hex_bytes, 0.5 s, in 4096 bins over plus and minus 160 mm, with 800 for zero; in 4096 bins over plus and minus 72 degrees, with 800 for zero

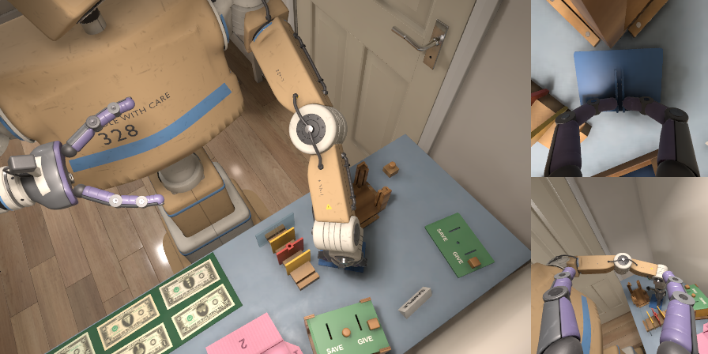R -229 421 302, 92 14 36, 28 41 -87, 126, tips 0 -74 146, 0 74 147. L 90 980 309, 3 99 14, 98 0 -21, 7, tips 0 13 129, 0 -11 130. Base. Camera 1770, -10 86 51, 99 11 0

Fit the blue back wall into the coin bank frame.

8008007FC8008008000008008008008008008007F47F47A1800800800FFF8008078058007F880E800800800
